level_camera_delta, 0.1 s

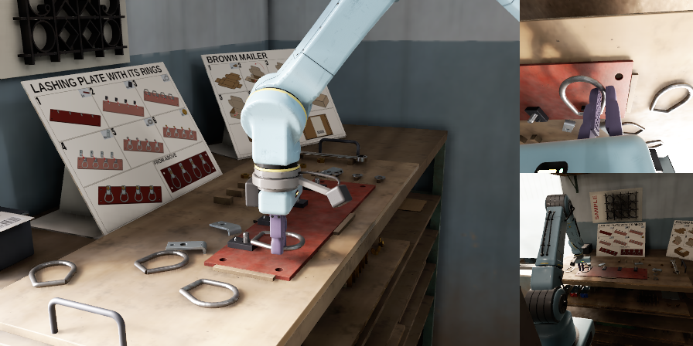R 21 319 776, 0 100 1, -26 1 -97, 8. Base. Camera 1187, 0 26 96, 100 2 0

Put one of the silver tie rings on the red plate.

R503508505500500500492 B500500500
